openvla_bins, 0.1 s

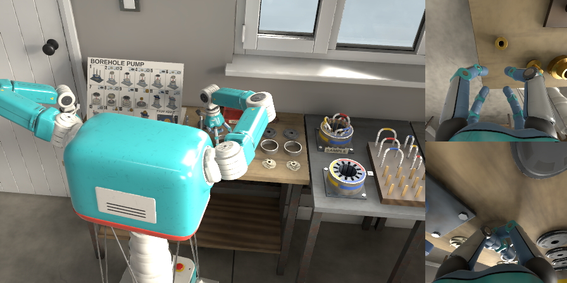R 18 -13 1928, 13 83 54, 99 -14 -2, 20, tips 0 26 79, -15 0 90, 0 58 125, -58 0 125. L -566 -8 1834, -1 77 64, 80 -38 47, 42, tips 0 28 123, 27 0 123, 0 -28 123, -27 0 123. Camera 1247, 2 -76 -65

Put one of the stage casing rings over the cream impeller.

128 128 128 128 128 128 9 128 128 128 128 128 128 128 128 128 130 128 128 128 128 128 128 128 128 86 128 128 128 128 128 128 128 128 128 128 128 128
